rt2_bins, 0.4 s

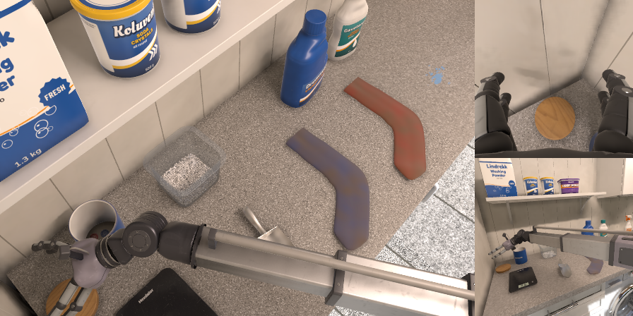R 218 1082 1079, -25 86 -45, 96 28 0, 126, tips 18 -80 143, 18 79 144, -18 80 143, -18 -80 144. Camera -30 716 1946, 53 -2 -85, -2 -100 1

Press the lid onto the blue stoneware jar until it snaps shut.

0 128 128 95 128 128 128 0 128 128 128 128 128 128 128 128 128 128 128 128
